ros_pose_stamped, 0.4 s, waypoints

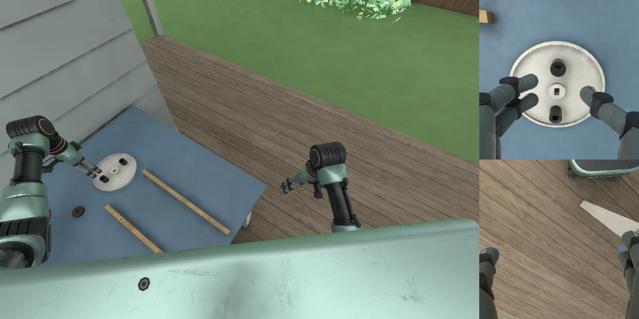R 358 -270 80, 0 0 -100, 0 100 0, 126, tips 0 -75 146, 12 74 147, -12 74 147. L 509 531 105, 0 0 -100, 62 78 0, 44, tips 0 31 145, 12 -30 146, -12 -30 146. Base. Camera 119 -6 750, 50 -5 -87, -10 -99 0
right_pose: {position: {x: 0.3578, y: -0.2704, z: 0.0800}, orientation: {x: 0.000, y: -1.000, z: 0.000, w: 0.001}}
right_gripper: {position: 0.1261}
right_thumb: {thumb_x: 0.0000, thumb_y: -0.0749, thumb_z: 0.1456}
right_index: {index_x: 0.0115, index_y: 0.0737, index_z: 0.1467}
right_middle: {middle_x: -0.0115, middle_y: 0.0737, middle_z: 0.1467}
left_pose: {position: {x: 0.5087, y: 0.5306, z: 0.1048}, orientation: {x: 0.331, y: 0.944, z: 0.000, w: 0.000}}
left_gripper: {position: 0.0442}
left_thumb: {thumb_x: 0.0000, thumb_y: 0.0311, thumb_z: 0.1451}
left_index: {index_x: 0.0115, index_y: -0.0301, index_z: 0.1462}
left_middle: {middle_x: -0.0115, middle_y: -0.0302, middle_z: 0.1465}
base: {forward: 0.0000, left: 0.0000, turn_left: 0.000}

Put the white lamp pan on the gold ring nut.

right_pose: {position: {x: 0.3580, y: -0.2702, z: 0.0794}, orientation: {x: 0.000, y: -1.000, z: 0.000, w: 0.001}}
right_index: {index_x: 0.0115, index_y: 0.0736, index_z: 0.1468}
right_middle: {middle_x: -0.0115, middle_y: 0.0736, middle_z: 0.1468}
left_pose: {position: {x: 0.5056, y: 0.5305, z: 0.0234}, orientation: {x: 0.331, y: 0.944, z: 0.000, w: 0.000}}
left_gripper: {position: 0.0446}
left_thumb: {thumb_x: 0.0000, thumb_y: 0.0321, thumb_z: 0.1450}
left_index: {index_x: 0.0115, index_y: -0.0305, index_z: 0.1463}
left_middle: {middle_x: -0.0115, middle_y: -0.0303, middle_z: 0.1462}
base: {forward: 0.0000, left: -0.0001, turn_left: 0.000}
